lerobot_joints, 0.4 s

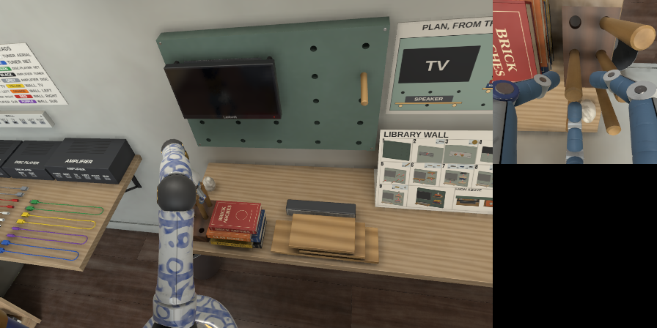R joints 5 41 33 85 -24 61 -28, 565 149 181, 0 -1 -100, 48 88 0, 39, tips 0 -28 146, 23 14 147, -24 14 147. Torso joints 485. Base. Camera -135 -381 1186, 63 27 -73, 20 -96 -18
{"j1.pos": 4.8, "j2.pos": 41.1, "j3.pos": 32.7, "j4.pos": 84.7, "j5.pos": -24.2, "j6.pos": 61.5, "j7.pos": -28.1, "grip.pos": 27, "thumb_x.pos": 0.0, "thumb_y.pos": -27.7, "thumb_z.pos": 146.5, "index_x.pos": 23.4, "index_y.pos": 13.8, "index_z.pos": 146.8, "middle_x.pos": -23.6, "middle_y.pos": 13.7, "middle_z.pos": 146.8, "t1.pos": 485.2, "forward.pos": 0.0, "left.pos": 0.0, "turn_left.pos": 0.0}

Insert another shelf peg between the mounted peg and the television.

{"j1.pos": 4.6, "j2.pos": 42.1, "j3.pos": 32.1, "j4.pos": 85.6, "j5.pos": -24.8, "j6.pos": 59.4, "j7.pos": -27.7, "grip.pos": 16, "thumb_x.pos": 0.0, "thumb_y.pos": -20.0, "thumb_z.pos": 146.5, "index_x.pos": 15.9, "index_y.pos": 9.3, "index_z.pos": 146.8, "middle_x.pos": -16.1, "middle_y.pos": 9.2, "middle_z.pos": 146.8, "t1.pos": 485.2, "forward.pos": 0.0, "left.pos": 0.0, "turn_left.pos": 0.0}
